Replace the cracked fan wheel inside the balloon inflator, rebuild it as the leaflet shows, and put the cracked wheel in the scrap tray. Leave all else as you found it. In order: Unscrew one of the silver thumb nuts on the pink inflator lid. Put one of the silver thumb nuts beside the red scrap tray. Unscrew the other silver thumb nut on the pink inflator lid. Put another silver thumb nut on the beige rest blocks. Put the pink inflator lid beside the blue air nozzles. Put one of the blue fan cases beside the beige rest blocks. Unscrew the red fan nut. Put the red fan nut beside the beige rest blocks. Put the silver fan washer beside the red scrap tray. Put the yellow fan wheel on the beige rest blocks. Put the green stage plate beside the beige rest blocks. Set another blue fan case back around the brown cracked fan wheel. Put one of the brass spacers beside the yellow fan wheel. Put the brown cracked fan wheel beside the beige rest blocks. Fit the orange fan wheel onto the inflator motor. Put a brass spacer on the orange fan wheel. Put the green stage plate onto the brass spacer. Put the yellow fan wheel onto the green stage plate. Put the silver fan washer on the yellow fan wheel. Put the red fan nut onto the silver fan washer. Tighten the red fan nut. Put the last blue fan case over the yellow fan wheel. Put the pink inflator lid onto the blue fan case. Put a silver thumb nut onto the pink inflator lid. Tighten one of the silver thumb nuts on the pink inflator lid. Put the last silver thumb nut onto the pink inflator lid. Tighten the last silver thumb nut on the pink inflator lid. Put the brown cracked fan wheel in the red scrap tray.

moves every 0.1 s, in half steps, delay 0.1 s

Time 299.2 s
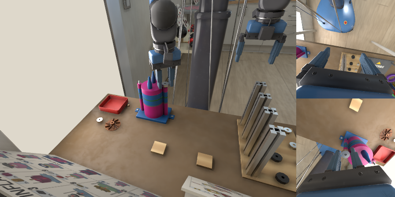C537 R507578366500600500406500467033e509526445 L588566377500600500593500464094e639515439

R500500500500400500500
R500500500500396500500
R500500500500398500500
R500500500500398500500
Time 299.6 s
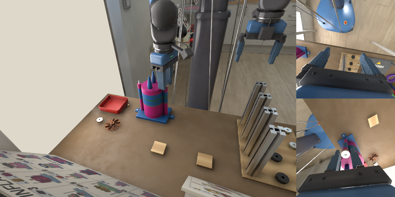C537 R507579366500600500455500411033e509526445 L588566377500600500593500464094e639515439

R500498500500396500500
R500498500500396500500
R500500500500398500500
R500500500500398500500
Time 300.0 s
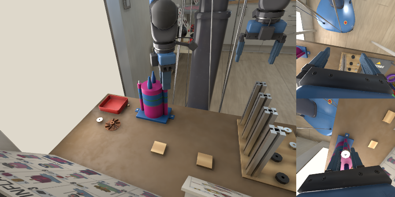C537 R507578366500600500532500405033e509526445 L588566377500600500593500464094e639515439

R501500503500398500500
R500500500500396500500
R500500500500396500500
R500500500500398500500
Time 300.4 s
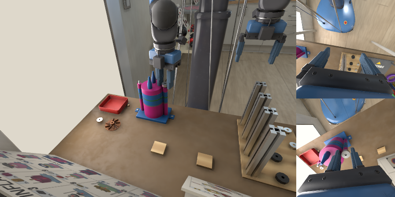C537 R507579366500600500590500456033e509526446 L588566377500600500593500464094e639515439

R500500500500398500500
R500500500500398500500
R500498500500396500500
R500498500500396500500
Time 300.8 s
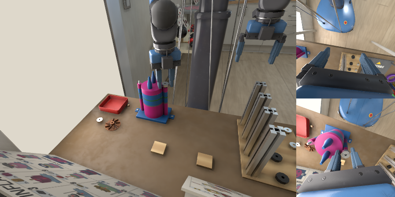C537 R508579366500600500595500532033e509526446 L588566377500600500593500464094e639515439

R500500500500398500500
R500500500500398500500
R500500500500398500500
R500500500500396500500
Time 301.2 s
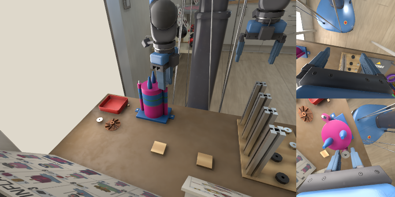C537 R508579366500600500545500589033e509526446 L588566377500600500593500464094e639515439

R500500500500396500500
R500498500499398502500
R500498500499398502500
R500500500500396500500
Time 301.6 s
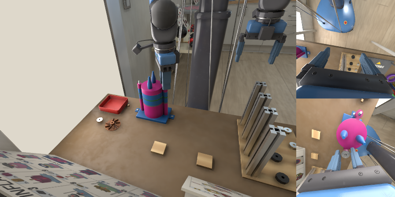C537 R508578366500600500468500595033e509526446 L588566377500600500593500464094e639515439

R500500500500398500500
R500500500500406500500
R500500500500440500500
hold
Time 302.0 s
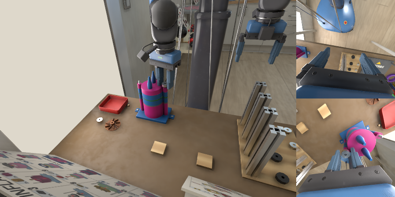C537 R508579366500600500418500557033e509526446 L588566377500600500593500464094e639515439

hold
R500500500500500500487
hold
hold
hold
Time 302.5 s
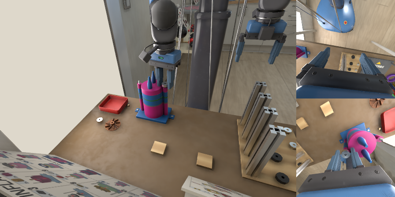C537 R507579366500600500417500555024e509526446 L588566377500600500593500464094e639515439

hold
hold
R500498500500544500500
R500500500500588500500
R500500500500602500500
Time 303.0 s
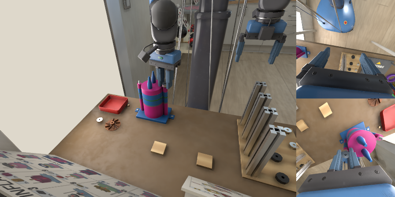C537 R507579366500600500432500573024e509526446 L588566377500600500593500464094e639515439

R500498500500602500500
R500498500500602500500
R500500500500604500500
R500498500500604500500
